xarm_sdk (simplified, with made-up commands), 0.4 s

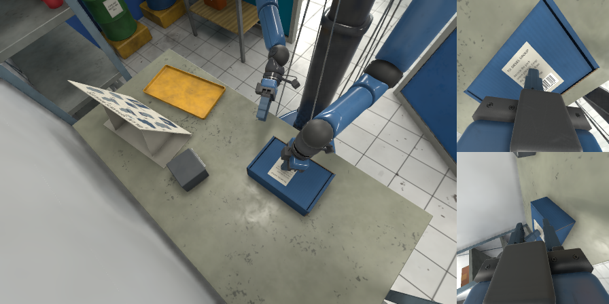R 383 -79 150, 89 22 -40, -40 -8 -91, 40. L 490 81 94, 16 -19 -97, -87 -49 -4, 0. Base. Camera 779 145 820, -29 -33 -90, -56 82 -13
right.set_servo_cartesian([383.3, -79.4, 150.5, -113.8, 0.7, -76.6])
right.set_gripper_position(363)
left.set_servo_cartesian([490.4, 81.0, 94.4, -177.4, -14.2, -61.5])
left.set_gripper_position(0)
base.move(0.0, 0.0, 0.0)

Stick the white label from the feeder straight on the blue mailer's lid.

right.set_servo_cartesian([383.5, -83.4, 151.7, -114.2, 0.1, -77.2])
left.set_servo_cartesian([482.7, 82.0, 104.1, -177.4, -14.1, -61.5])
base.move(0.1, 0.0, 0.0)
